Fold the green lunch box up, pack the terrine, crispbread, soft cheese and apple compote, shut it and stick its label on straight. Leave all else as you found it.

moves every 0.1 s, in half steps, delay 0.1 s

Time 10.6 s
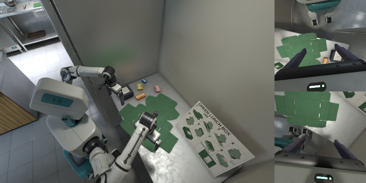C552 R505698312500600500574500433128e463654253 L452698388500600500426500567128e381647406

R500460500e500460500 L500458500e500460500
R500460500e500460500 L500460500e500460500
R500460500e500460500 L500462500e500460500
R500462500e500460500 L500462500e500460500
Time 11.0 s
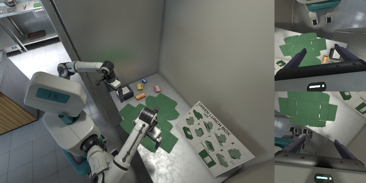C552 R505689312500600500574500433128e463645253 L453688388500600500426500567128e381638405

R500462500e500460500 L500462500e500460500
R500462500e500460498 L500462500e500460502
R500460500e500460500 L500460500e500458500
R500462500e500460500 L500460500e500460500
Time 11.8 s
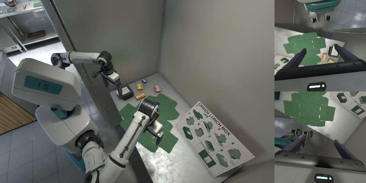C552 R505675312500600500574500433128e463628253 L452674388500600500426500567128e381620406

hold
hold
hold
R475526502525476508460 L557510475481476481460
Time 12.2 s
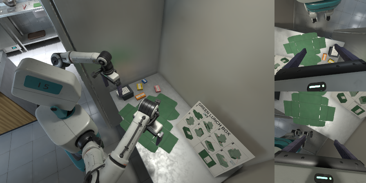C552 R505675312500600500574500433128e463628253 L452674388500600500426500567128e381620406

R450554510548450516460e520614406 L615518455462452463460e513516520
R441564525556440516460e518624418 L631508447454444462460e513518520
R436560542553440513460e524622443 L622492452451444465460e510518522
R424558564549436512460e537614472 L614474460445444466460e508520526
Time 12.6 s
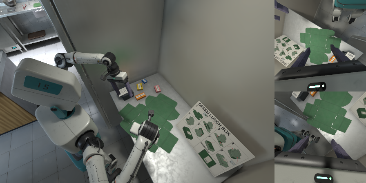C552 R494686316485594531591526468090e466647238 L475676378527594478412533534088e384623409

R414558577545432512462e541586495 L611460466440446470462e506520525
R407560582535430510500 L606446473438448473500e504518523
R403560579524430504500 L600434482435448475500e503516521
R409558568509438497500 L585428498437452477500e501514520
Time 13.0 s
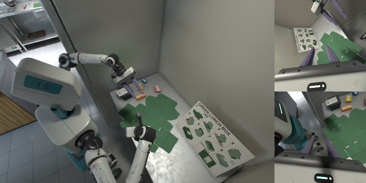C552 R475699333457580542590534527050e476668236 L498666371558570458419554478050e386627414

R422556554499446494500 L574426508439458479500e501514518
R433560548490452486500e605588637 L566422517438460481500
R440566545484454475500e588558661 L562416529438460481500
R450570546480458462500e568514676 L556410542434462481500
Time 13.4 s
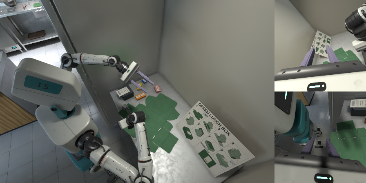C552 R458713345450584520574530561050e499686259 L514649373580539455441542431050e386630417

R461576552478466450500e548480687 L549406559430462480500
R471574564484476438500e520440694 L541406572430460480500
R479562578495486434500e490412691 L531412580434462481500
R483546578506494438500e464400666 L520414588436464481500
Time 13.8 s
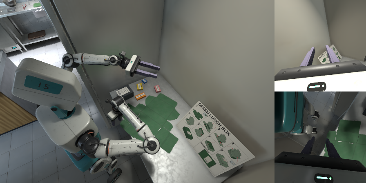C552 R450729358486599498566511574050e510682301 L525629387595506470469504405050e387632419

R490524549508500463500e465434598 L509420603435462479500
R497506516504500488500 L501418616431460476500
L489428624431460476500
L474438631431458476500
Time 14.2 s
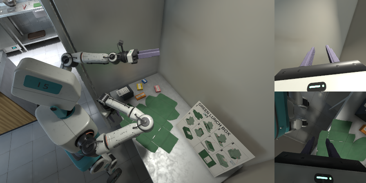C552 R449734366511599501565493575050e504668324 L526611411598483501494457410050e386631419

L454446638433456475500
L441456636433454475500
L425470629433452477500e488482490
L411482619435452477500e486480487
